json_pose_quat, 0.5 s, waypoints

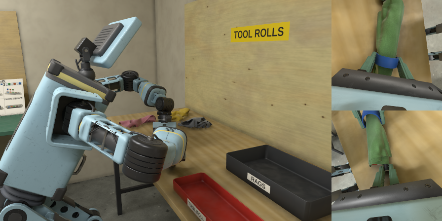R 420 -192 16, 23 61 -75, 94 -35 1, 13. L 460 -37 28, -15 -31 -94, -90 43 0, 56. Base. Camera 11 -1136 501, 37 90 -24, 92 -39 -2
{"right": {"position": [0.420, -0.192, 0.016], "rotation": [0.197, -0.768, -0.535, -0.290], "gripper": 0.013}, "left": {"position": [0.460, -0.037, 0.028], "rotation": [0.149, 0.524, -0.834, 0.091], "gripper": 0.056}, "base": [0.000, 0.000, 0.000]}

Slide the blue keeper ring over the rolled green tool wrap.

{"right": {"position": [0.420, -0.191, 0.017], "rotation": [0.200, -0.767, -0.534, -0.293], "gripper": 0.007}, "left": {"position": [0.466, -0.040, 0.027], "rotation": [0.149, 0.528, -0.831, 0.091], "gripper": 0.051}}
